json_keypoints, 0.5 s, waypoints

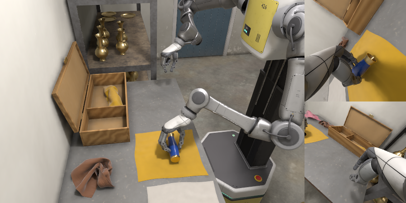R 488 -131 133, 5 19 -98, 97 21 9, 7, tips 16 34 134, 16 68 135, 7 47 80, -11 44 71. L 555 338 38, 0 36 -93, -100 0 0, 35, tips 14 -23 134, 25 -74 136, 6 -74 135, -11 -71 131. Base. Camera 709 925 742, -9 -78 -61, -99 12 0
{"right": {"points": [482.6, -154.0, 251.0, 475.1, -133.8, 132.2, 501.7, -128.1, 134.6], "thumb": [15.8, 33.6, 134.2], "index": [16.5, 67.7, 135.1], "middle": [6.9, 46.6, 80.2], "ring": [-10.9, 43.7, 71.4]}, "left": {"points": [555.1, 294.8, 150.2, 527.4, 338.0, 38.3, 582.3, 338.2, 38.3], "thumb": [14.0, -22.8, 134.2], "index": [25.2, -73.5, 135.9], "middle": [6.5, -74.2, 134.8], "ring": [-11.0, -70.6, 131.0]}, "base": [0.0, 0.0, 0.000]}

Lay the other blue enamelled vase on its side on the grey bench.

{"right": {"points": [482.4, -153.5, 251.1, 475.0, -133.3, 132.3, 501.6, -127.7, 134.7], "thumb": [15.2, 33.5, 134.1], "index": [16.1, 67.9, 135.2], "middle": [6.7, 46.4, 79.3], "ring": [-10.9, 43.8, 71.7]}, "left": {"points": [555.5, 294.3, 141.0, 535.2, 339.9, 30.0, 575.6, 340.0, 30.0], "thumb": [13.0, -40.8, 130.2], "index": [24.0, -62.3, 133.4], "middle": [6.4, -69.7, 133.2], "ring": [-11.0, -69.3, 130.4]}, "base": [0.0, 0.1, 0.001]}
